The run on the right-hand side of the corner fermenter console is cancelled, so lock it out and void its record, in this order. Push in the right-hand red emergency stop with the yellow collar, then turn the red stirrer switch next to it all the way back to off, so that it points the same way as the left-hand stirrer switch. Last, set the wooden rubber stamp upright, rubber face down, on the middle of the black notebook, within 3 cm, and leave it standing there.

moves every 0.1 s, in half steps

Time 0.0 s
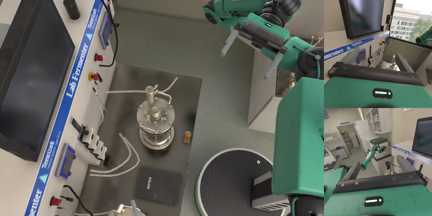C570 R550674342445507416416499555110e555743438 L466721260467508594594507533110e544781181

R503498501 L503498501
R504498500
R508500493503494501500e500504500
R514504481505488502500e500498500
R519506469506480503500e505496504
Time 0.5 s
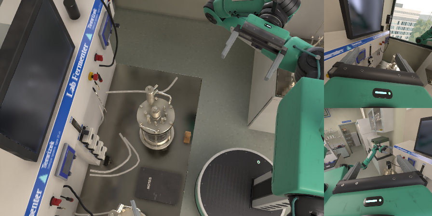C570 R551674340449508414414498551110e555742439 L466721260467508594594507533110e544781181

R526508456507472505500e504492503
R533508447507462505500e505490504
R538508445506458503500e504488507
R540504444501454502500e508484510
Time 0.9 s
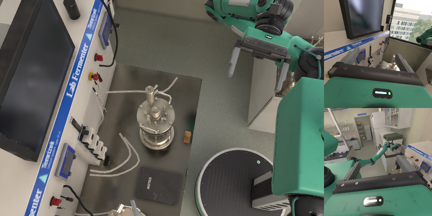C570 R557676329471512405404493528110e556739440 L466721260467508594594507533110e544781181

R536496446493454499500e508484510
R529488449485454497500e510480510
R514478455477460492500e512476514
R488468463469472485500e512478514
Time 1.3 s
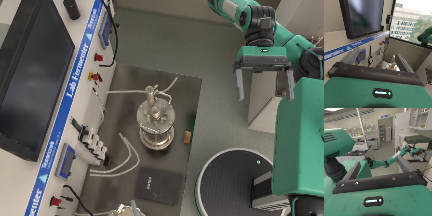C570 R562674318503504400400496497110e558734442 L466721260467508594594507533110e544781181

R457464472461486480500e514478513
R422468479458502478500e514482513
R383478492460520474500e515478510
R349498504464536472500e517476514
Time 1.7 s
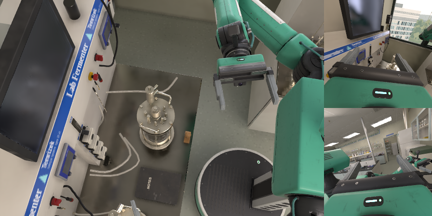C570 R546668313502475403401510495110e561729445 L466721260467508594594507533110e544781181

R319526521471552468500
R302562539483566466500e520480516
R299596562497576465500e523476517
R304630584512580464500e523476517
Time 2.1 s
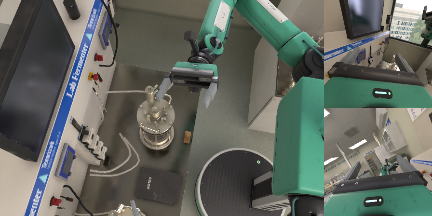C570 R511677318462465414409531527110e565724448 L466721260467508594594507533110e545781181

R326656606522578462500e520480512
R356670624531576462500e520478512
R390676635539570460500e521476513
R425670636542560460500e516482507
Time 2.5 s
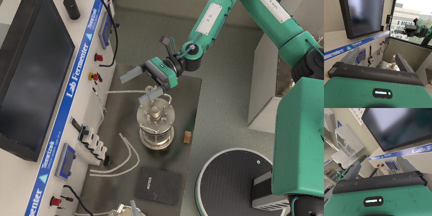C570 R473714344413499450454540579110e570720451 L466721260467508594594507533110e544781181

R454656631542550460500e517482509
R478642620539542462500e513484507
R494616604533534465500e510486506
R505586582527526471500e504494503
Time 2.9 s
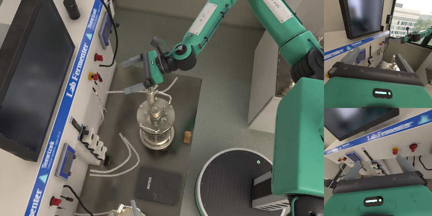C570 R466744369407533483490523597110e573718453 L466721260467508594594507533110e544782181

R511562560520518478500e504494503 L504498500
R509538536511510487500
R506514515506504494500
R504500503
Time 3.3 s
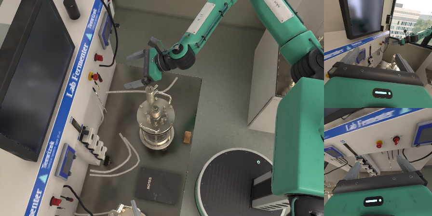C570 R467754378410543495501514599110e574717453 L466721260467508594594507533110e544782181

hold
hold
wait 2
R504496500
hold
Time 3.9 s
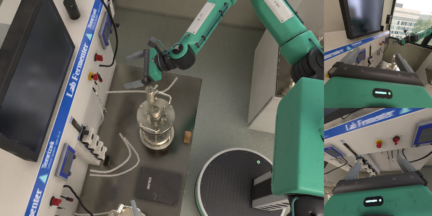C570 R467754378410544495501513599110e574717453 L466721260467508594594507533110e544782181

R504496500
hold
hold
R484508500503504496460
R463520500504508491460
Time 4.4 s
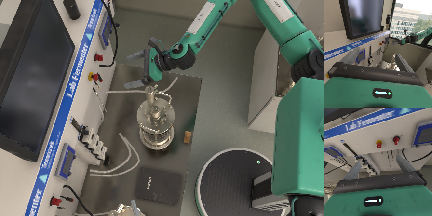C570 R466754378411545496502513599098e573717453 L466721260467508594594507533110e544782181

R449530499506510485460
R442532498509512483460
R442532498509512483460
R443532500509512483460
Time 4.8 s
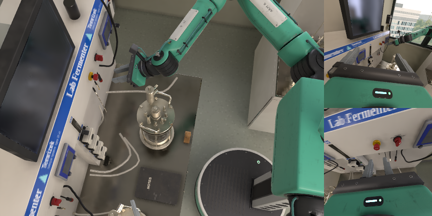C570 R454761378416554506511507599022e561715444 L466721260467508594594507533110e544782181

R446528502508512486500
R451522502507510487500
R456516504
R460508506503504496500
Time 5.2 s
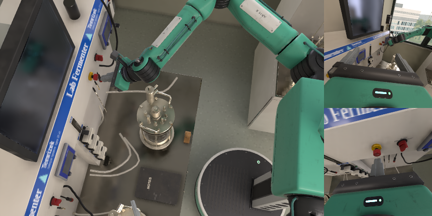C570 R442766378422561514518501598000e551715435 L466721260467508594594507533110e544782181

R468502509
R476496506
R487498505
Re493496492
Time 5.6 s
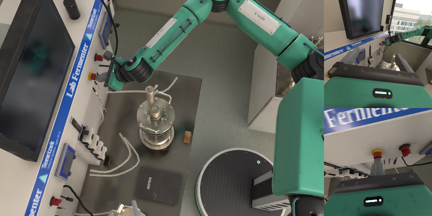C570 R438766379423562515519500598000e548715432 L467720260467508594594507533110e544782181

hold
hold
R512498500
R531498499497500504526
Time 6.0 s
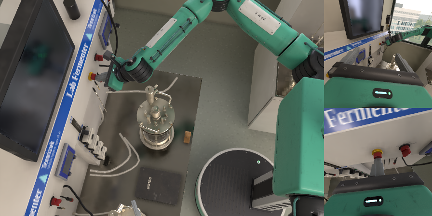C570 R438766379423562515519500598000e549714432 L466721260467508594594507533110e544781181

R547498501494502510500
R549494509490504519500
R534492520487506526500
R516494528484508529500
